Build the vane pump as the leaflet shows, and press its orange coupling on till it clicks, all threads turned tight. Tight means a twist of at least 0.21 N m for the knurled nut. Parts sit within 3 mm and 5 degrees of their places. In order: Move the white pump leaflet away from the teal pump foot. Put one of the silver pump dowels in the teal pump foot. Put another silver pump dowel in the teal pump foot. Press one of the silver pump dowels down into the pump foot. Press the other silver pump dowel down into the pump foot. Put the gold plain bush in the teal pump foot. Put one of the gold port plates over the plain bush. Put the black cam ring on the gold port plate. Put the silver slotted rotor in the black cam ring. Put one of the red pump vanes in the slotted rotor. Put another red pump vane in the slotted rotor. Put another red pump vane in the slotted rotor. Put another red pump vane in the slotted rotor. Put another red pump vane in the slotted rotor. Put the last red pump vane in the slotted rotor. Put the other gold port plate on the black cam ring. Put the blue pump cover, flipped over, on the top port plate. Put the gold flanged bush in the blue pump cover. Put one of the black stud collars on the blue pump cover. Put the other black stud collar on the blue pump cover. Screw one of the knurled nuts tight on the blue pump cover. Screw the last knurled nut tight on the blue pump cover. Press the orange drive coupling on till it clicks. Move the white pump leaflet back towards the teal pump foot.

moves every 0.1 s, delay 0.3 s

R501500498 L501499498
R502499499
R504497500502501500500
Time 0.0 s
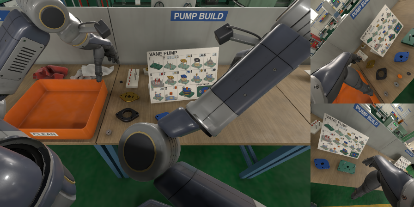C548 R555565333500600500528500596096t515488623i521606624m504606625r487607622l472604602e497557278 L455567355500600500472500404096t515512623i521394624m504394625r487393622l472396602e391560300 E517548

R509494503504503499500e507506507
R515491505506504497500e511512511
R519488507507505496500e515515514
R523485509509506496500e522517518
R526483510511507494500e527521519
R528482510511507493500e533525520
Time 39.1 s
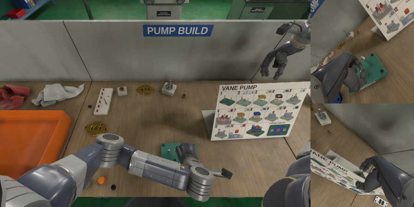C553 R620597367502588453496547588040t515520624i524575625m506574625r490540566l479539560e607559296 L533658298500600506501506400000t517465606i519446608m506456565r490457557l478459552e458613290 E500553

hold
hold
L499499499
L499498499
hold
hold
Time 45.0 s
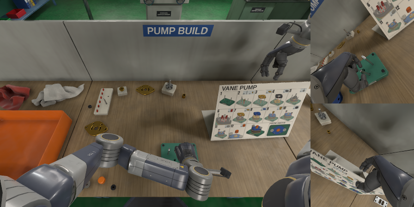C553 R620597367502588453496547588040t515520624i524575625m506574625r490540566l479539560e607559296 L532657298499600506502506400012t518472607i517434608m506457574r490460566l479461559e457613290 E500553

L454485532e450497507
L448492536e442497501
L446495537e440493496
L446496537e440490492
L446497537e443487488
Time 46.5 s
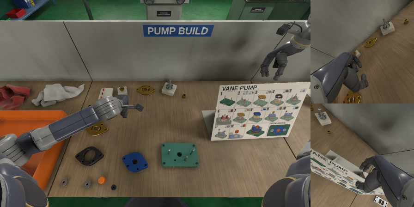C553 R620597367502588453496547588040t515520624i524575625m506574625r490540566l479539560e607559295 L458640349499600505502505400012t518472607i517434608m506457574r490460566l479461559e391594278 E500553

L449500535e493486501
L453505533501500500500e498490506
L466517524e503499506
L480527513e506507505
L491527505
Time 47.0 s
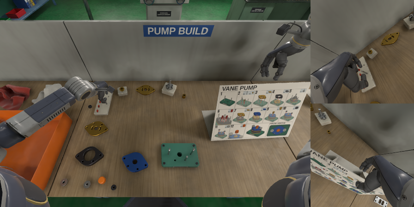C553 R620597367502588453496547588040t515520624i524575625m506574625r490540566l479539560e607559295 L429639369500600506502506400012t518472607i517434608m506457574r490460566l479461559e384584275 E500553

L497520500
L500511499
hold
hold
hold
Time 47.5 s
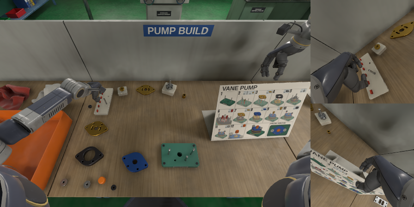C553 R620597367502588453496547588040t515520624i524575625m506574625r490540566l479539560e607559295 L418649377500600506502506400012t518472607i517434608m506457574r490460566l479461559e386586276 E500553

hold
hold
L501499498
hold
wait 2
L503506503
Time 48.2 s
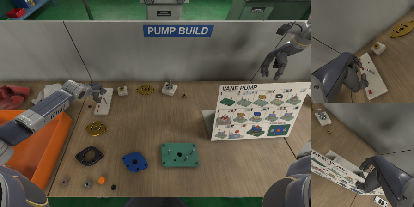C553 R620597367502588453496547588040t515520624i524575625m506574625r490540566l479539560e607559295 L418651377500600506502506400012t518472607i517434608m506457574r490460566l479461559e387587276 E500553

L506513506501500500500
L506515504
L503515502
L501514500
L500512499
L499506499
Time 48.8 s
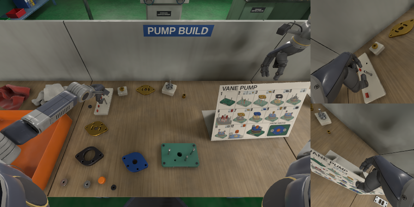C553 R620597367502588453496547588040t515520624i524575625m506574625r490540566l479539560e607559295 L420655379500600507502507400012t518472607i517434608m506457574r490460566l479461559e389590278 E500553

L500502499
hold
hold
Lt500496500i501505500
Lt500495500
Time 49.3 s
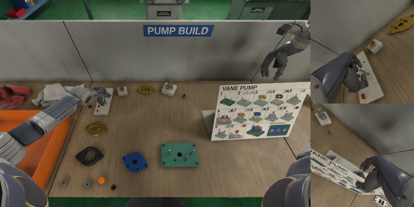C553 R620597367502588453496547588040t515520624i524575625m506574625r490540566l479539560e607559295 L420661379500600507502507400012t518472607i517434608m506457574r490460566l479461559e391592278 E500553

Li501505500
Li500505500
Lt500499500i500505500
Lt500498500i500505500
Lt500497500i501505500
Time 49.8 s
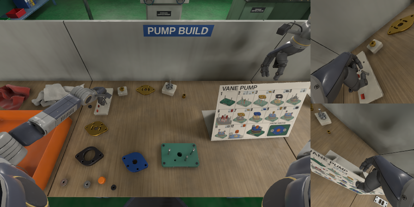C553 R620597367502588453496547588040t515520624i524575625m506574625r490540566l479539560e607559295 L420661379500600507502507400005t518468607i518439608m506457574r490460566l479461559e391592278 E500553

Lt500496500i501505500
Lt500501499i500501499
Lt500499498i500502498m500500499r500499499l500500499
Lm500500497r500500498l500500498
Lt500497499r500500497l500500497
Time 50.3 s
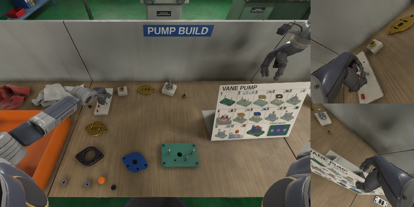C553 R620597367502588453496547588040t515520624i524575625m506574625r490540566l479539560e607559295 L420661379500600507502507400000t518465607i519446609m506457574r490460566l479461559e391592278 E500553

Li500502499m500500497
Lm500500497r499499498l500499498
hold
L499496498r500499498
L499493498e497493503
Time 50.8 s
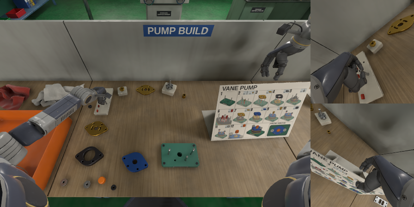C553 R620597367502588453496547588040t515520624i524575625m506574625r490540566l479539560e607559295 L420661379500600507502507400000t517465606i519446608m507457570r491460563l479461556e391592278 E500553

L500490499e497492503
L500489499
L500489499
L499492498
L500495499
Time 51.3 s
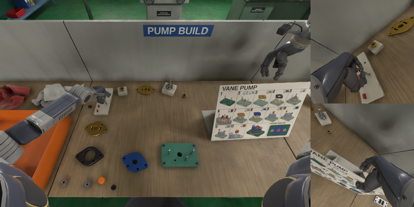C553 R620597367502588453496547588040t515520624i524575625m506574625r490540566l479539560e607559295 L420658379500600507502507400000t517465606i519446608m507457569r490459561l479460555e390591278 E500553

hold
L500499499
hold
hold
hold
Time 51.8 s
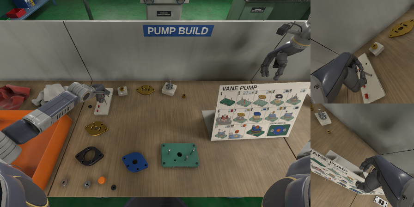C553 R620597367502588453496547588040t515520624i524575625m506574625r490540566l479539560e607559295 L420655379500600507502507400000t517465606i519446608m507457569r490459561l479460555e389589278 E500553

L507497493500503501500
L515494486500506500500
L523492479500509500500
L529490474500511500500
L534488470500513500500e493496492
L538488466500514500500e493494493
L539487465500515500500
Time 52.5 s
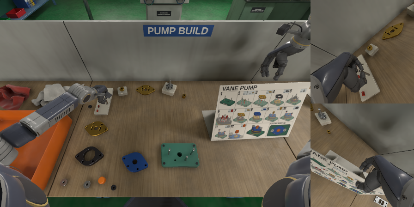C553 R620597367502588453496547588040t515520624i524575625m506574625r490540566l479539560e607559295 L426653374500600507493507400000t517465606i519446608m507457569r490459561l479460555e387590275 E500553

L539487466500516499500
L539487466500515499500
L540487466500515500500e499495504
L540487466500515500500e500493508
L539487465499515500500
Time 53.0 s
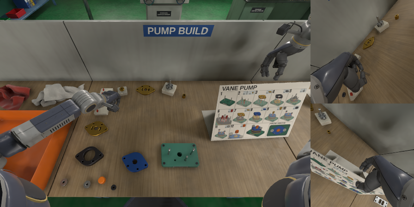C553 R620597367502588453496547588040t515520624i524575625m506574625r490540566l479539560e607559295 L447646357502600508467508406000t517465606i519446608m507457569r490459561l479460555e384588271 E500553

L539487465499515500500
L539487466500515499500
L539487466500515499500
L539487466500515500500e511497522
L539487466500515500500e514497525
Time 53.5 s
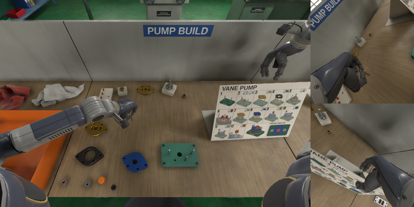C553 R620597367502588453496547588040t515520624i524575625m506574625r490540566l479539560e607559295 L470639338504600507441508419000t517465606i519446608m507457569r490459561l479460555e385586274 E500553

L539487466500515499500e518498526
L540487466500515499500
L539487466500515500500
L539487465500516500500
L539489465500515499500
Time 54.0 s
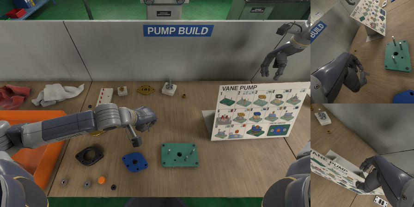C553 R620597367502588453496547588040t515520624i524575625m506574625r490540566l479539560e607559295 L493632320506600506421508439000t517465606i519446608m507457569r490459561l479460555e391585285 E500553

L537500467500514499500
L533514470500513500500e533509516
L522531480500509500500e521514504
L510543490500504499500e507520491
L502543496e499520486
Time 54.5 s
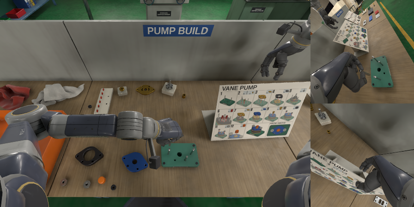C553 R620597367502588453496547588040t515520624i524575625m506574625r490540566l479539560e607559295 L515628302508600504407509465000t517465606i519446608m507457569r490459561l479460555e409587301 E500553

L498537498e498515488
L498528499e498511491
L499519500
L499509499
L499502499
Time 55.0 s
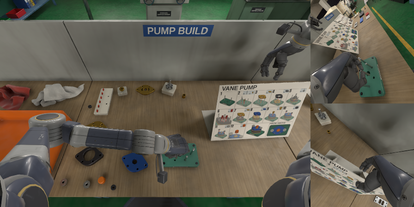C553 R620597367502588453496547588040t515520624i524575625m506574625r490540566l479539560e607559295 L521648297508600503404509473000t517465606i519446608m507457569r490459561l479460555e414596298 E500553

hold
hold
hold
hold
hold
L498499499
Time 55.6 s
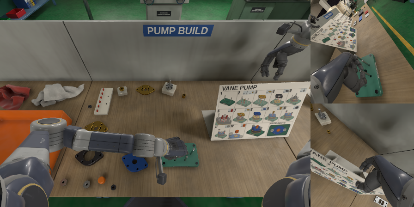C553 R620597367502588453496547588040t515520624i524575625m506574625r490540566l479539560e607559295 L521653297508600503404509473000t517465606i519446608m507457569r490459561l479460555e414599296 E500553

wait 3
L500505501t502496499i501504499m500499499l500500499
L500509503i501504498m500499498r500499498l500499498
L500507501m500500497
L499504499t501496498i501504498m500500497r499499498l500499498
Lt500496498
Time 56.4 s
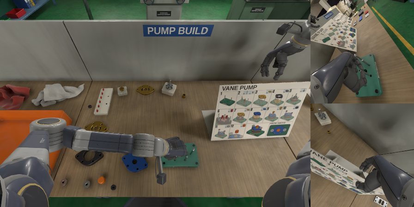C553 R620597367502588453496547588040t515520624i524575625m506574625r490540566l479539560e607559295 L521654297508600503404509473000t518465606i519446608m507456568r490459561l478460555e414599296 E500553

hold
hold
L498500500
L498501500
L498502499
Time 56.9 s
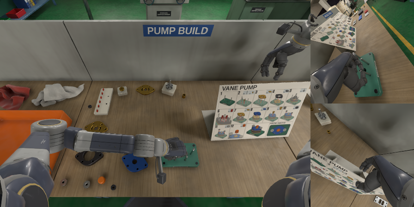C553 R620597367502588453496547588040t515520624i524575625m506574625r490540566l479539560e607559295 L521656298508600503404509473000t518465606i520446608m507456565r490458558l478459553e414599295 E500553

L499503499
L499502499
hold
hold
L499501499
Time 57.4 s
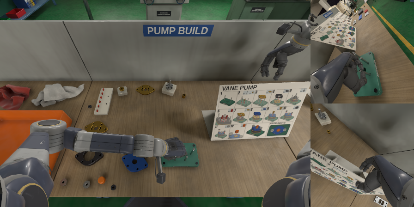C553 R620597367502588453496547588040t515520624i524575625m506574625r490540566l479539560e607559295 L521657298508600503404509473000t518465606i520446608m507456565r490458558l478459552e414600295 E500553

L499502499
L499502499
hold
hold
Lt501498499i500502499
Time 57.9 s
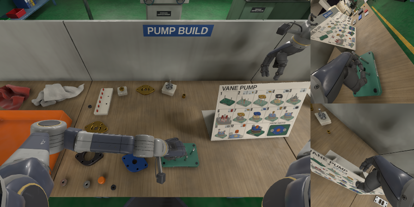C553 R620597367502588453496547588040t515520624i524575625m506574625r490540566l479539560e607559295 L521658298508600503404509473000t518465606i520446608m507456565r490458558l478459552e414600295 E500553

Lt500500501i500501500
Lt500502500i500498500
Lt500503500i500497500
Lt500504500i500496500
Lt499507500i499490500m500500502r500500502l500500501
Lt499505500m500501506
Lt499502500i498494499m500500506r501503504l501503503
Lm500500506r501502504l501502504
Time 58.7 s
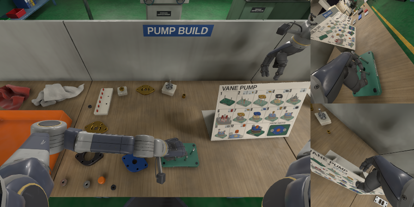C553 R620597367502588453496547588040t515520624i524575625m506574625r490540566l479539560e607559295 L521658298508600503404509473003t518468606i520443608m507456565r490458558l478459552e414600295 E500553

Ll500500502
Lm500500503r500500502l500500502
Lr500500502
Ll500500502
Lr500500502l501500502
hold
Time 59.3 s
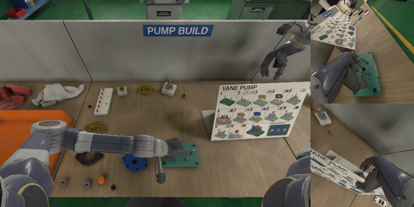C553 R620597367502588453496547588040t515520624i524575625m506574625r490540566l479539560e607559295 L521658298508600503404509473012t517472606i517434608m507456573r491460564l478460557e414600295 E500553

hold
L499494499
L499484499
L499473499
L499463499
L499459498
L499460498e502480515
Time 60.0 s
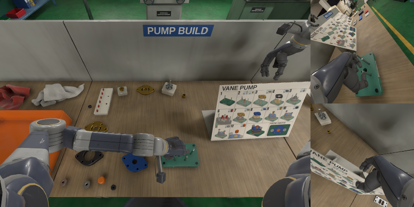C553 R620597367502588453496547588040t515520624i524575625m506574625r490540566l479539560e607559295 L521654298508600503404509473012t517472606i517434608m507456574r491460566l479461559e413599295 E500553

L499474498
L500496499
L500508499
hold
hold
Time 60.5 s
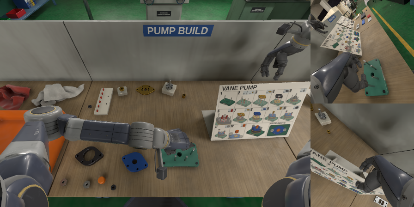C553 R620597367502588453496547588040t515520624i524575625m506574625r490540566l479539560e607559295 L521636298508600503404509473012t517472606i517434608m507456574r491460566l479461559e414591302 E500553

hold
Lt504498501i499497502m500500501
Lt525486502i499482510m499501515r499500505l500500502
Lt542468495i502450506m497471545r498490535l500501513
Lt542452482i508434490m497418543r494448553l492480539
Lt520446470i507452484m499400511r493405528l481438537
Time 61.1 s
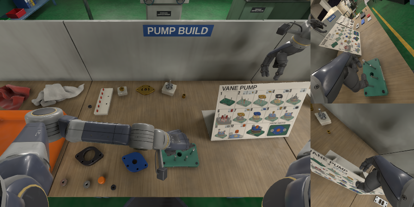C553 R620597367502588453496547588040t515520624i524575625m506574625r490540566l479539560e607559295 L521638298508600503404509473011t520471607i517432609m507457576r490460566l479461559e414592301 E500553

Lt495454469i507476484m501428484r495414498l480419508
Lt488473481i504490491r498454482l486443487
Lt494490492i501499500m500494495r500489492l496480487
Lt498505505i494522518m499522513r500507504
Lt495521513i491554529m499569515r502544516l502517510
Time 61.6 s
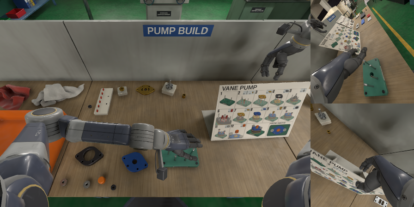C553 R620597367502588453496547588040t515520624i524575625m506574625r490540566l479539560e607559295 L521638298508600503404509473032t566408581i524362602m504359613r483373613l461402603e414592301 E500553

Lt484535513i494581520m501595481r505585496l512558510
Lt472543503i497565507m503572454r507582459l519575479
Lt471537497i500535498m502530456r505546447l515554458
Lt482522495i501514497
Lt490512497i500505498m500501494
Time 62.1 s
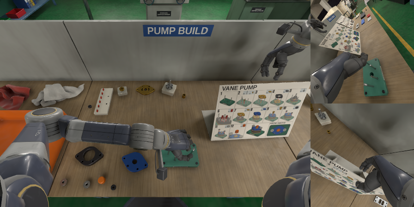C553 R620597367502588453496547588040t515520624i524575625m506574625r490540566l479539560e607559295 L521638298508600503404509473000t551417587i517413628m504426619r485414619l462408603e414592301 E500553

Lt497502497i500504499r500500498l501499496
L500500499501498499500t499500498i500502499m500500499
L502500499502494498500t499500498
L504501498503488497500t498501498
L506501497503483495500
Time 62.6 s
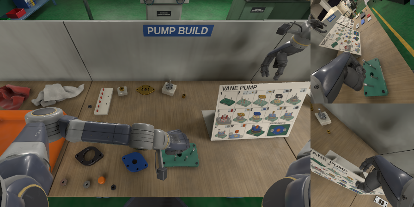C553 R620597367502588453496547588040t515520624i524575625m506574625r490540566l479539560e607559295 L521638298508600503404509472000t523456583i517452625m506457575r490460566l477461560e414592301 E500553

L508501497504479494500
L510501497505476494500e522538470
L512501496505475494500e528535469
R499499499 L512501497505474493500e531532467
L511503497505476494500e529526469
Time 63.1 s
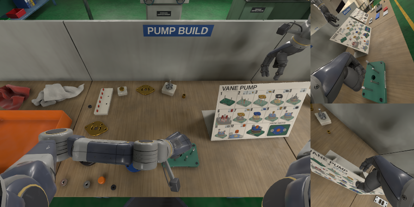C553 R620597367502588453496547588040t515520624i524575625m506574625r490540566l479539560e607559295 L525639297514598512418519446000t521456581i517452624m506456575r490460566l478461560e418606291 E500553

L509506498505480495500e524519472
L505511498504486496500e515512480
L501516498502493498500
L500514499
hold
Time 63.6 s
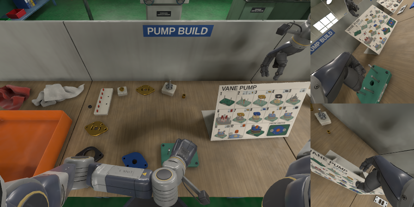C553 R620597367502588453496547588040t515520624i524575625m506574625r490540566l479539560e607559296 L531641297516595526448530420000t521456581i517452624m506456575r490460566l478461560e433622274 E500553

L499501500
hold
hold
L499503498
L498507498500499500500
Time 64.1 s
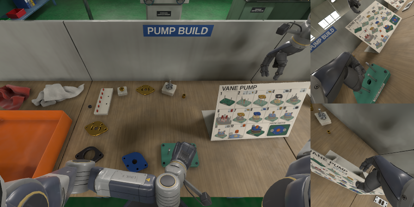C553 R620597367502588453496547588040t515520624i524575625m506574625r490540566l479539560e607559296 L532646297516595529454533418000t521456581i517452624m506456575r490460566l478461560e434624271 E500553

L498507499
L499507499
L499507499
L499507499
L499507499i499497501
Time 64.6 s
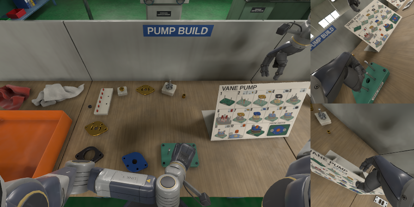C553 R620597367502588453496547588040t515520624i524575625m506574625r490540566l479539560e607559296 L531649297516595529454533417000t521456581i517452624m506456575r490460566l478461560e434624271 E500553

L500509498
L500512498i499497501
L500514498i500499501
L499516499i500503499
L498516498i501508498
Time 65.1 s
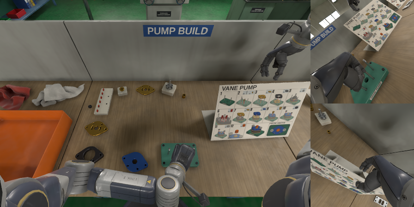C553 R620597367502588453496547588040t515520624i524575625m506574625r490540566l479539560e607559296 L532651297516594529455534418000t521456581i516447626m506456575r490460566l478461560e434624272 E500553

L498515497i502511498
Li502512497
Li502513497
Li503517496
L498515498i503519495
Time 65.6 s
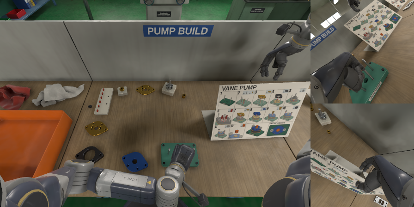C553 R620597367502588453496547588040t515520624i524575625m506574625r490540566l479539560e607559296 L532653298518593531455536418000t521456581i515439628m506456575r490460566l478461560e433624272 E500553

L498517497i503520494
L498520497i503520494
L498520496i504521493
Li504522493
Li504524492
Li503525491
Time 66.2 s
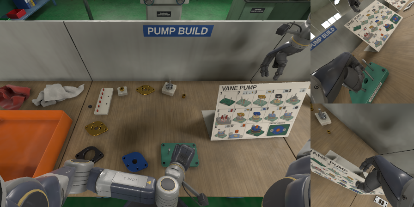C553 R620597367502588453496547588040t515520624i524575625m506574625r490540566l479539560e607559296 L532653298518593532455537418000t521456581i515441627m506456575r490460566l478461560e433624272 E500553

Li503525491
L498522495i505526490
L498523494i505526490
Li505527489
Li504516491
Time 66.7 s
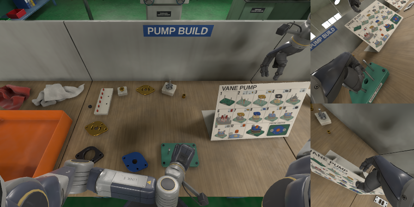C553 R620597367502588453496547588040t515520624i524575625m506574625r490540566l479539560e607559296 L532652298518593532456537418000t521456581i516444627m506456575r490460566l478461560e433624272 E500553

Li503514493
hold
L497516495i503512494
L497510495
L496501496i502511494
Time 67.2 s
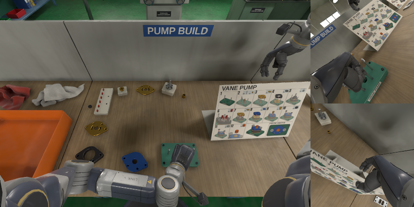C553 R620597367502588453496547588040t515520624i524575625m506574625r490540566l479539560e607559296 L532654298518594530455535418000t521457581i518459622m506456575r490460566l478461560e433624271 E500553

L491491496i502511495
L484482497
L478481498i500503499
L476488499i499497501
L480493499i499496502
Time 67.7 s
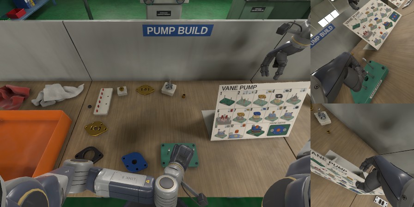C553 R620597367502588453496547588040t515520624i524575625m506574625r490540566l479539560e606559295 L529651296516595528454532417000t520458581i519461621m506456575r490460566l478461560e432623271 E500553

L486497499
L493499499i499496502
L497500499i499496501
Li499497501
Li500498501
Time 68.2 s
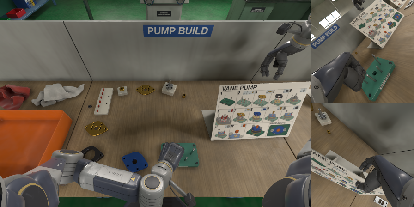C553 R620597367502588453496547588040t515520624i524575625m506574625r490540566l479539560e607559296 L520646296516595529454533417000t521457581i518456623m506456575r490460566l478461560e424618277 E500553

hold
Li500498501
hold
hold
hold
L498504500
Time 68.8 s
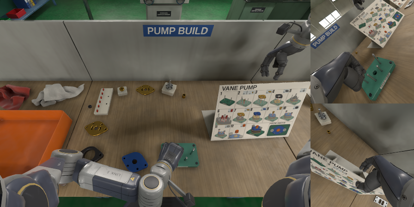C553 R620597367502588453496547588040t515520624i524575625m506574625r490540566l479539560e607559296 L520646296516595529454533417000t521456581i518453624m506456575r490460566l478461560e423618278 E500553

L497508500
L497508500
L499507500
L499507499
L500508498
L500508499
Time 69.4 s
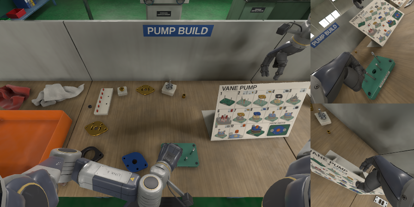C553 R620597367502588453496547588040t515520624i524575625m506574625r490540566l479539560e607559296 L519649297516595529454533417000t521456581i518453624m506456575r490460566l478461560e422617278 E500553

L500510499
L500512499
L499513499i499499500
L499513499
L499512499
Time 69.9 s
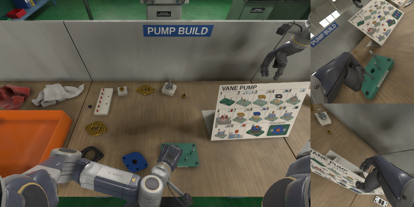C553 R620597367502588453496547588040t515520624i524575625m506574625r490540566l479539560e607559296 L520652297516594529454533417000t521456581i518453624m506456575r490460566l478461560e422617279 E500553

hold
hold
Li499497501
hold
L498509499i499496501
Le497503493
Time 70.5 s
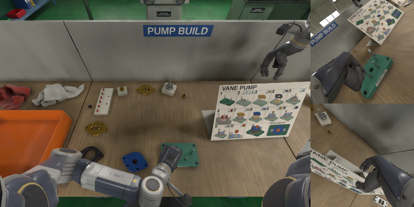C553 R620597367502588453496547588040t515520624i524575625m506574625r490540566l479539560e607559296 L520654297517594529455534418000t521457581i517454624m506456575r490460566l478461560e422617279 E500553

Li499496501e495507483
Le495509478
Le496508478
Li499495502e497507479
R498492500 L498501500
R497482500 L496490501499500501500e498502494
